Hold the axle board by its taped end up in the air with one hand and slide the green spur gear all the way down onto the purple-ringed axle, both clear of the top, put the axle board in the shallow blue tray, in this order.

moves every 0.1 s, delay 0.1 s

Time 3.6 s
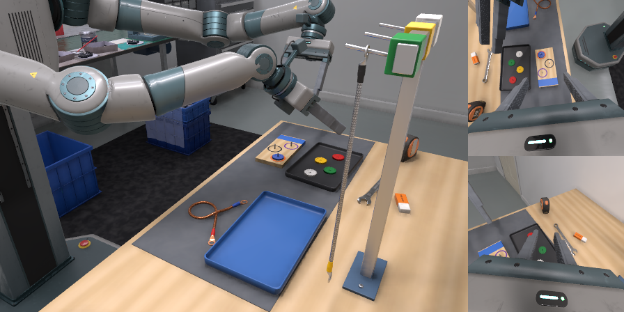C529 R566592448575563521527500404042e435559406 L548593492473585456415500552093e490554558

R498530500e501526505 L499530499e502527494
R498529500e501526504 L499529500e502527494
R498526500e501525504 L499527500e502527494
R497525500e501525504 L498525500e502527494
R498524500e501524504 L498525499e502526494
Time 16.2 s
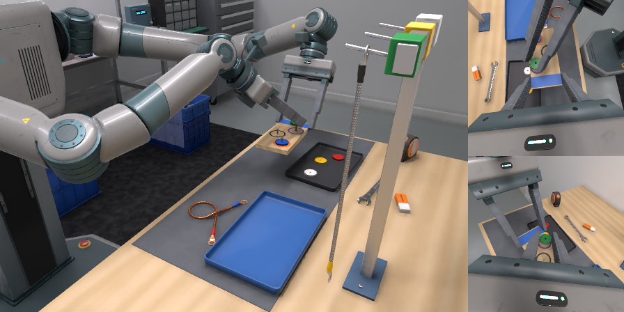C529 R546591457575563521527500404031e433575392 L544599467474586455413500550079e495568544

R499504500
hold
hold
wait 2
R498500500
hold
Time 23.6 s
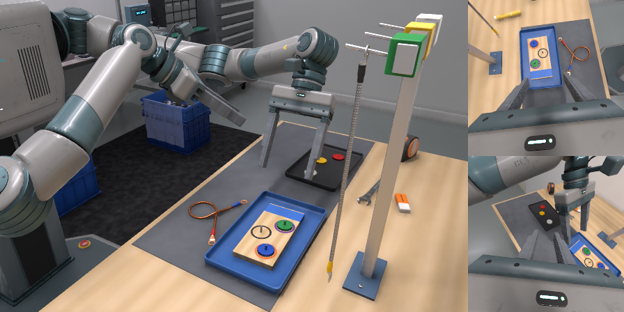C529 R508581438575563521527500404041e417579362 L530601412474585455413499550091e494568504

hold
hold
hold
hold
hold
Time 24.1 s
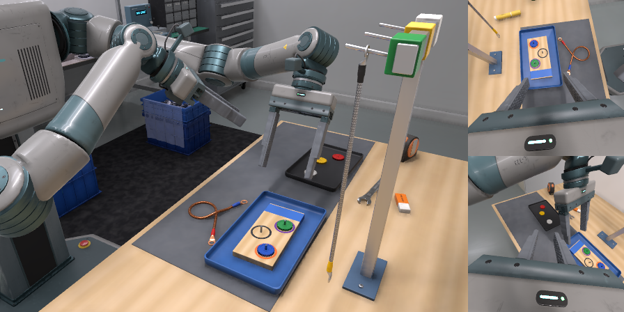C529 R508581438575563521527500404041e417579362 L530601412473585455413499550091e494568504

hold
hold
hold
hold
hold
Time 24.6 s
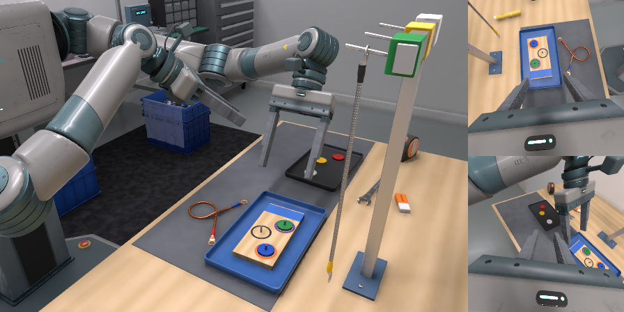C529 R508581438575563521527500404041e417579362 L530601412473585455413499550091e494568504

done
